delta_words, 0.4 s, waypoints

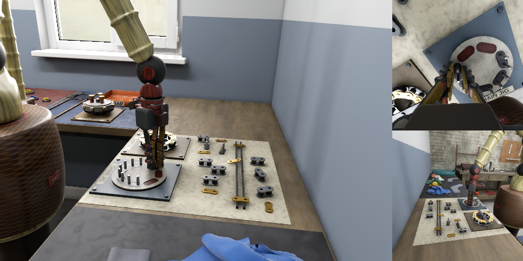R -115 424 803, 1 100 0, -56 0 -83, 18. Base. Camera 1261, 1 37 93, 100 -4 0

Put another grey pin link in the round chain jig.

R up 39 away 1 cw 1 B500500500
